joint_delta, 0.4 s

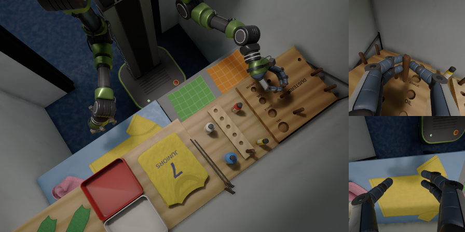R joints 28 -17 114 145 78 63, 320 -420 202, 0 0 -100, 0 100 0, 60, tips 0 -39 145, 12 38 146, -12 38 146. L joints 6 1 120 33 -50 73, 662 271 498, 89 36 -28, 37 -93 0, 10, tips 0 13 145, 12 -15 146, -12 -14 147. Torso joints 769. Base. Camera 664 -231 1376, -16 10 -98, 57 82 0

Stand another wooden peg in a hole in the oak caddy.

R500500500500500500501t500500500i500500500m500500500 L607472507543503454490t500488495i500510496m500511496 B500500500
